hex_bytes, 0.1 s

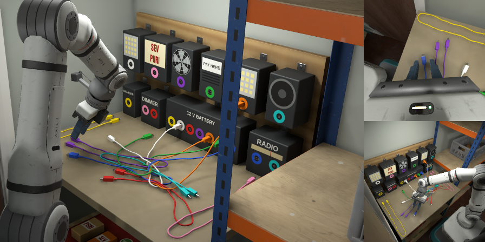R -279 582 1238, -47 87 18, 36 0 93, 29. Camera 667, 2 40 92, 100 -4 0

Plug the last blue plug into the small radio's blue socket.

7C17FD87F800800800BCF
